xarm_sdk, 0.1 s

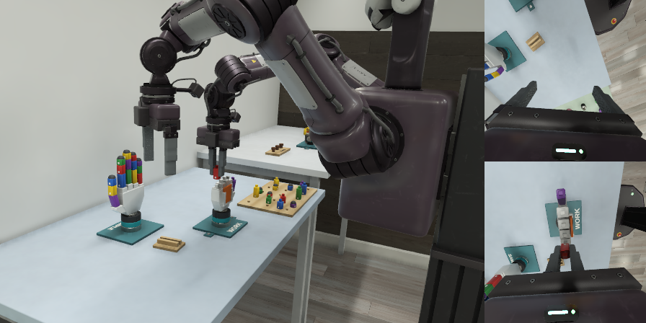R 504 28 180, 0 0 -100, -99 -14 0, 16. L 444 312 269, 0 -1 -100, -91 41 0, 110. Base. Camera -104 860 466, 52 -82 -24, -84 -54 5
right.set_servo_cartesian([504.0, 28.0, 179.5, 179.9, -0.1, -82.0])
right.set_gripper_position(124)
left.set_servo_cartesian([443.8, 312.4, 269.3, -179.8, -0.3, -114.2])
left.set_gripper_position(850)
base.move(0.0, 0.0, 0.0)

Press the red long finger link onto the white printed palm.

right.set_servo_cartesian([503.5, 30.7, 174.0, 180.0, 0.1, -82.2])
right.set_gripper_position(0)
left.set_servo_cartesian([443.8, 310.7, 270.0, -179.9, -0.2, -114.2])
base.move(0.0, 0.1, 0.0)
